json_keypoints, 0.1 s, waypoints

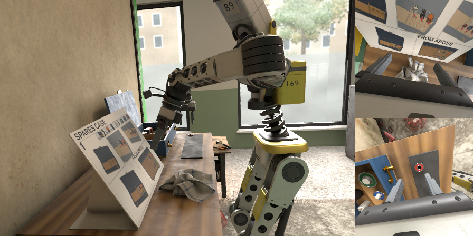R 353 -366 94, 1 0 -100, -100 5 -1, 56. L 431 276 181, 42 -2 -91, -5 -100 0, 110. Base. Camera 310 1045 403, 7 -98 -19, -100 -5 -6
{"right": {"points": [352.6, -365.4, 213.5, 391.2, -367.5, 93.8, 315.2, -363.9, 93.3]}, "left": {"points": [379.8, 278.2, 289.5, 427.2, 210.6, 180.8, 434.2, 340.4, 180.9]}, "base": [0.0, 0.0, 0.000]}

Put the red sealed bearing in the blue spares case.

{"right": {"points": [334.0, -370.6, 191.5, 372.1, -372.7, 71.6, 296.1, -369.2, 71.5]}, "left": {"points": [379.0, 278.1, 289.6, 426.5, 210.1, 181.3, 433.4, 339.9, 180.8]}, "base": [0.0, 0.0, -0.001]}
